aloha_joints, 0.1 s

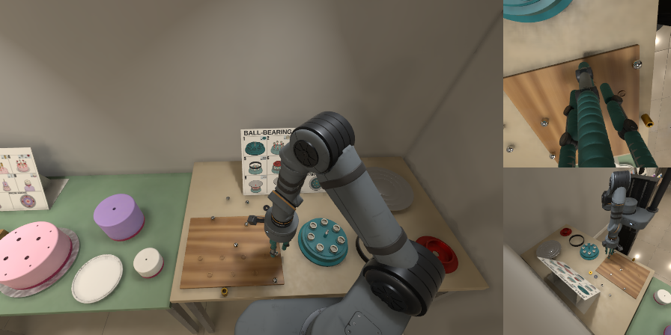R joints 49 -89 45 130 -2 5 100, 379 67 74, 0 0 -100, -87 -50 0, 40. Torso joints 864. Base. Camera 19 166 878, 68 -2 -73, -3 -100 0
[0.848, -1.558, 0.790, 2.270, -0.034, 0.091, 1.747, 0.31, 0.864, 0.000, 0.000, 0.000]

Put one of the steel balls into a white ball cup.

[0.853, -1.561, 0.806, 2.267, -0.027, 0.075, 1.746, 0.31, 0.864, 0.000, 0.000, 0.000]
